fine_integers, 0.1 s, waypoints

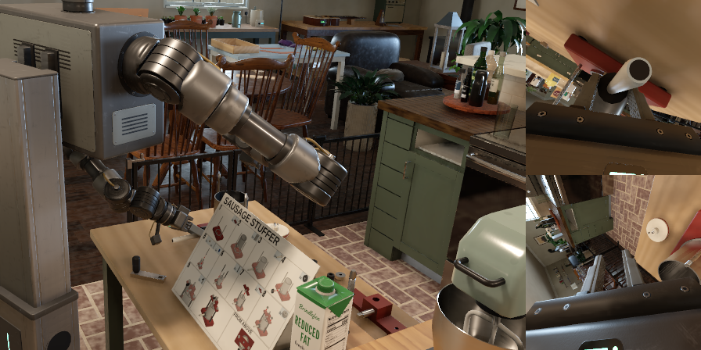R 545 -189 320, 82 0 -58, -58 0 -82, 29. L 440 -28 56, 66 -49 -57, 36 87 -34, 45. Base. Camera -721 -1045 852, 77 53 -36, 59 -80 7
54542,-18943,31955,-16488,16441,-8558,2852,43981,-2755,5573,2409,22289,-5956,4461,0,0,0

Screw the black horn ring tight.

54508,-18962,31965,-16478,16442,-8548,2852,43939,-2811,5535,4296,21889,-2162,3524,12,1,1
